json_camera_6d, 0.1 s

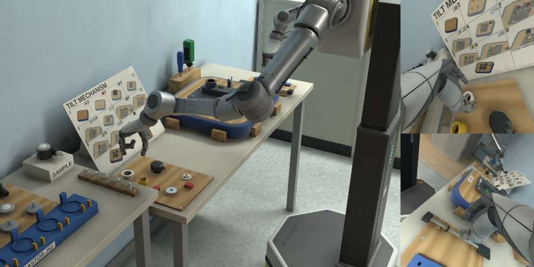R 337 -290 2673, 0 88 47, -48 41 -77, 28, tips 15 29 134, 26 72 135, 6 73 135, -11 43 71. L -238 65 2032, 1 88 48, 100 4 -9, 33, tips 13 -17 134, 16 -85 136, 7 -47 80, -11 -44 71. Base. Camera 1116, 0 -88 -48
{"right": {"position": [0.337, -0.290, 2.673], "rotation": [0.875, 0.230, -0.426, -0.485, 0.412, -0.772], "gripper": 0.028, "thumb": [0.015, 0.029, 0.134], "index": [0.026, 0.072, 0.135], "middle": [0.006, 0.073, 0.135], "ring": [-0.011, 0.043, 0.071]}, "left": {"position": [-0.238, 0.065, 2.032], "rotation": [0.095, -0.477, 0.874, 0.995, 0.036, -0.089], "gripper": 0.033, "thumb": [0.013, -0.017, 0.134], "index": [0.016, -0.085, 0.136], "middle": [0.007, -0.047, 0.080], "ring": [-0.011, -0.044, 0.071]}, "base": [0.000, 0.000, 0.000]}

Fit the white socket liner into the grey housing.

{"right": {"position": [0.337, -0.290, 2.673], "rotation": [0.875, 0.230, -0.427, -0.485, 0.412, -0.772], "gripper": 0.028, "thumb": [0.015, 0.029, 0.134], "index": [0.026, 0.072, 0.135], "middle": [0.006, 0.072, 0.135], "ring": [-0.011, 0.043, 0.072]}, "left": {"position": [-0.256, 0.090, 2.009], "rotation": [0.072, -0.476, 0.877, 0.997, 0.032, -0.064], "gripper": 0.033, "thumb": [0.013, -0.017, 0.134], "index": [0.016, -0.084, 0.136], "middle": [0.007, -0.047, 0.080], "ring": [-0.011, -0.043, 0.071]}, "base": [0.000, 0.000, 0.000]}
